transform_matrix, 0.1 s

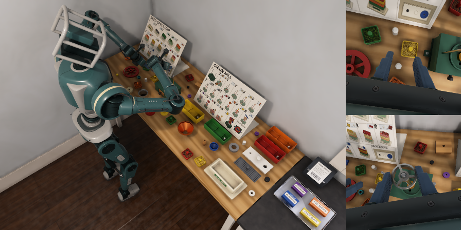R 530 -15 245, 65 28 -71, 39 -92 -1, 46. L 490 169 144, 52 -1 -85, -2 -100 0, 39. Base. Camera -225 -1018 1371, 38 47 -79, 78 -63 0
right matrix: 0.651 0.394 0.649 0.530 0.275 -0.919 0.282 -0.015 0.708 -0.005 -0.707 0.245; gripper: 0.046
left matrix: 0.851 -0.018 0.524 0.490 -0.018 -1.000 -0.005 0.169 0.524 -0.005 -0.852 0.144; gripper: 0.039
base: 0.000 0.000 0.000

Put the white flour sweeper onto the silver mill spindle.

right matrix: 0.651 0.395 0.648 0.530 0.275 -0.919 0.283 -0.015 0.707 -0.006 -0.707 0.243; gripper: 0.036
left matrix: 0.851 -0.018 0.524 0.490 -0.018 -1.000 -0.005 0.170 0.524 -0.005 -0.852 0.144
